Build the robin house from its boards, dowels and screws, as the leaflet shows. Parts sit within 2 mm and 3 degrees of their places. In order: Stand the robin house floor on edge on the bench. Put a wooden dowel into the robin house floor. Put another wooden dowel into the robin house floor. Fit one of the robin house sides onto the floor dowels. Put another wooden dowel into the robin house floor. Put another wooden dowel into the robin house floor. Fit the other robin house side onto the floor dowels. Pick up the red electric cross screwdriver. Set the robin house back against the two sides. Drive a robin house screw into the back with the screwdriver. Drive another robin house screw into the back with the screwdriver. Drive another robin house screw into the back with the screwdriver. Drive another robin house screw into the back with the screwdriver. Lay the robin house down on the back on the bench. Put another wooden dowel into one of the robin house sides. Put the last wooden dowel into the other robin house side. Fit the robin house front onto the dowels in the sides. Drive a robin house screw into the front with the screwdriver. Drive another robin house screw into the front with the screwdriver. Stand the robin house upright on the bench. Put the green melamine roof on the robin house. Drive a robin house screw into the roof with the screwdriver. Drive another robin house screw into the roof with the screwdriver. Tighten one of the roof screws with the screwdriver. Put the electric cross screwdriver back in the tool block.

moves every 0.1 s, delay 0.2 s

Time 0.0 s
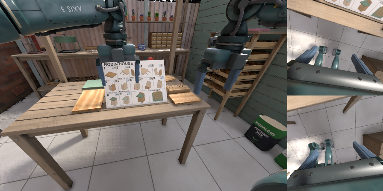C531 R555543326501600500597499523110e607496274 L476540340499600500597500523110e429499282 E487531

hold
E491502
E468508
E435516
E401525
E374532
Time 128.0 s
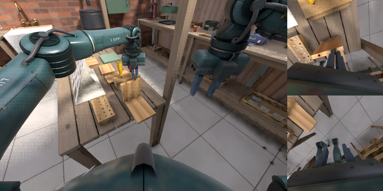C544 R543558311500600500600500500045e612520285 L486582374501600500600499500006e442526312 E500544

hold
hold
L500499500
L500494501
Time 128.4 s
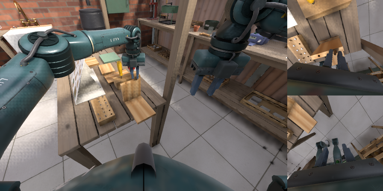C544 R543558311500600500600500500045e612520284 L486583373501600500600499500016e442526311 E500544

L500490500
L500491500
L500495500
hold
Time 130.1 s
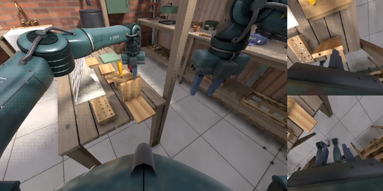C544 R543557311500600500600500500045e612520285 L486580374501600501600499500000e442525312 E500544

L500525499
L500525500
L500524500
L500524499
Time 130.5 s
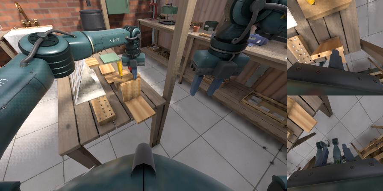C544 R543558312500600500600500500045e612520285 L486583374501600502600499500000e442526312 E500544

hold
L500524500
L500525500
hold
hold
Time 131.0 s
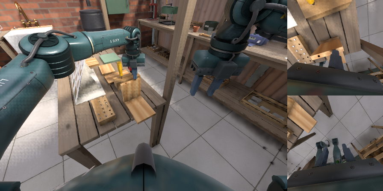C544 R543558312500600500600500500045e612520285 L486583374501600502600499500000e442526312 E500544

hold
L500515499499500500500
L500507499
L500501500
L500496500500500500500
L500490500
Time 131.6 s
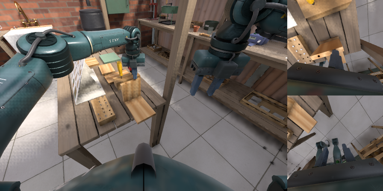C544 R543558311500600500600500500045e612520285 L486583374501600502600499500000e441526311 E500544

L497485498500500500524
L480483487
L462484475
L454495470
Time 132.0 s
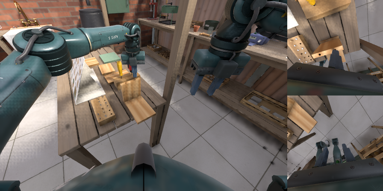C544 R543557311500600500600500500045e611519284 L485579373501600502600499500001e440524311 E500544

L457509470499500500500
L459520472
L457525471e453502481
L459528472499500500500
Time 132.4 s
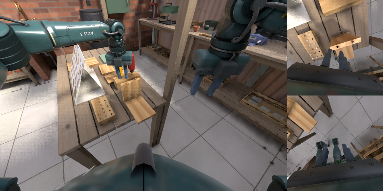C544 R543557311500600500600500500045e612520284 L469577362501600502600499500024e417518306 E500544

L462530474
L466535477498500501500
L469538479
L476538483
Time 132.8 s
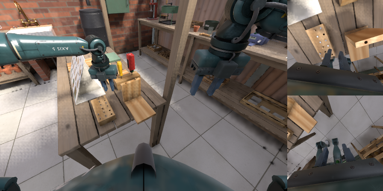C544 R543557311500600500600500500045e612520284 L452588351501600501600499500024e398521298 E500544

L483534488
L490526493
L495516497
L498507499
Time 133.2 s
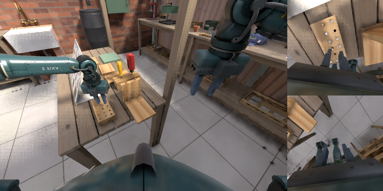C544 R543558311500600500600500500045e612520284 L441604344500600500600500500024e389528293 E500544

hold
hold
hold
hold
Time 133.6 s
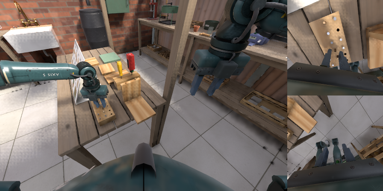C544 R543558311500600500600500500045e612520284 L439608343500600500600500500024e389530292 E500544

L500502501500501500497
L500505501500501500496
L500509500
L499510500
L499509500
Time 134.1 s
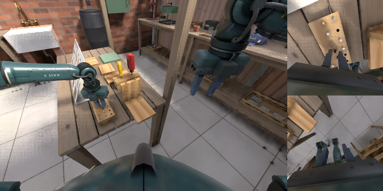C544 R543558311500600500600500500045e612520284 L439610343500600500600500499020e389530292 E500544

L500506500
hold
L500501500
L500501500500500500480
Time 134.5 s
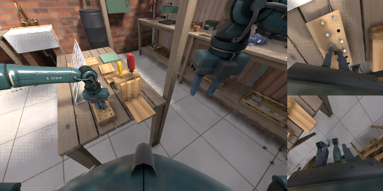C544 R543558311500600500600500500045e612520284 L439613343500600500600500499020e389532293 E500544

hold
hold
hold
hold
hold
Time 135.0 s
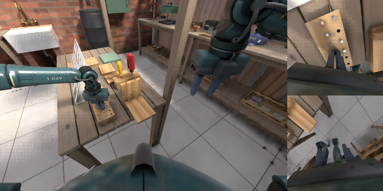C544 R543558311500600500600500500045e612520284 L439613343500600500600500499007e389532293 E500544

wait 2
L500495500
L500490500
L500484500e498491497
L501479501e499487497
L506467506502503501500
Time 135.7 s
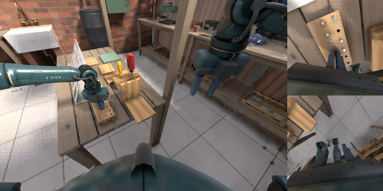C544 R543558311500600500600500500045e612520284 L439611343500600500600500499006e389531293 E500544

L513457510505506502500
L519454515506507503500
L522458517506506503500
L525463520505504503500
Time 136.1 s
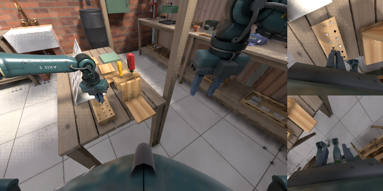C544 R543558311500600500600500500045e612520284 L442598345499600503600501495006e390525292 E500544

L528466521504503502500
L532469523e532484515
L534472524500499499500
L535480524497496498500
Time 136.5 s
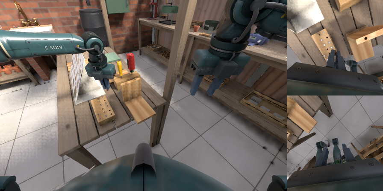C544 R543558311500600500600500500045e612520284 L452581353495599511599506489006e399518297 E500544

L533490521495493497500
L527501516494493497500
L519509511494494497500
L511511506496496498500
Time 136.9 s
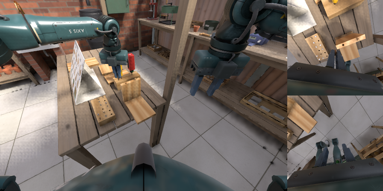C544 R543558311500600500600500500045e611520284 L467573363497600507600503494006e415515305 E500544

L505508503498498499500
L502504501
hold
hold
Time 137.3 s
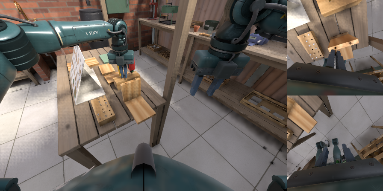C544 R543558311500600500600500500045e612520284 L473576366500600500600500500006e423519308 E500544

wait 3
L500502500
L500505500
L499507500
L499508501
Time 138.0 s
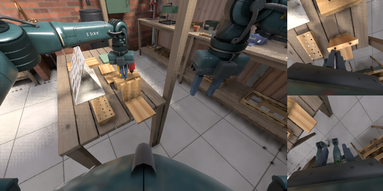C544 R543558311500600500600500500045e612520284 L473577366500600500600500500006e424520308 E500544

L500506501
L501505500
hold
L500501500
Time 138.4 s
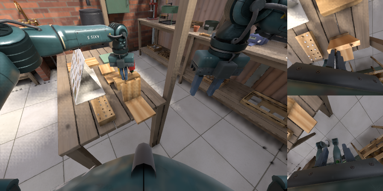C544 R543558311500600500600500500045e612520284 L473580366500600500600500500006e423521308 E500544

hold
hold
hold
L500504500
L500507500
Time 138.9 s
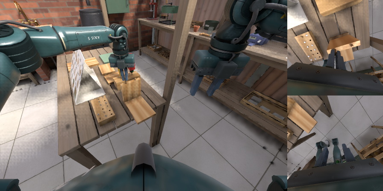C544 R543558311500600500600500500045e612520284 L473580366500600500600500500006e423521309 E500544

L500510500
L500509500
L500510500
hold
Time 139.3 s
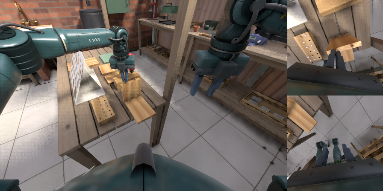C544 R543558311500600500600500500045e612520284 L473582366500600500600500500006e423522309 E500544

L499509500
L499509500
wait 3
L500505500500500500500
L500502500500500500510
hold
hold
